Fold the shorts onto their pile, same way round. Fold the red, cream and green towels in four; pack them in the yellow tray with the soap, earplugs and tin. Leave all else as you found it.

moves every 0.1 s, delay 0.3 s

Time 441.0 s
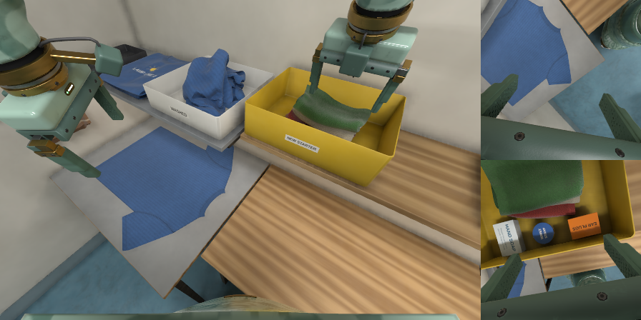C548 R555551332517596523581500441110e609504282 L443558309499598521500521402110e378514267 E500548

R512500469499503500500
R512500469499503500500
R512501469499503500500
R512503469499503500500
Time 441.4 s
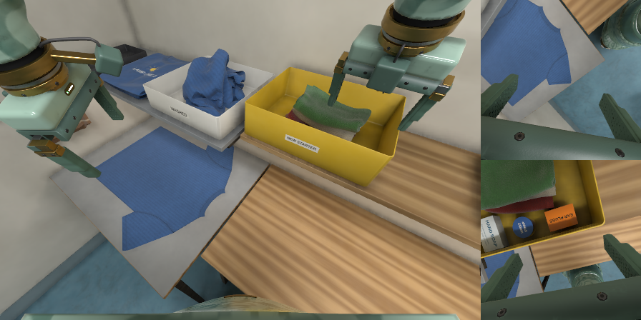C548 R560551318517596522578500437110e617505275 L443558309499598521500521402110e378514267 E500548

R512503469498503500500
R512504469498503501500
R512505470499503501500
R511505473499503500500
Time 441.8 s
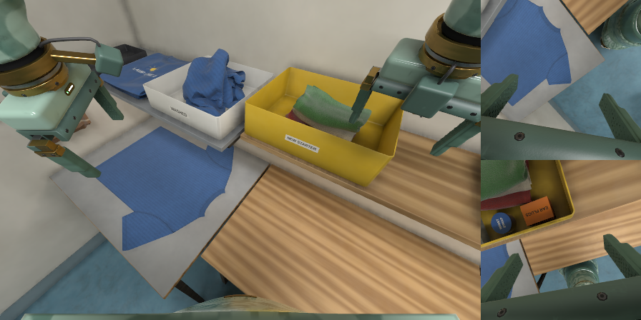C548 R565552305518596521575500434110e623508268 L443558309499598521500521402110e378514268 E500548

R509505476498502500500
R506504482
R505502487499501500500
R503501493
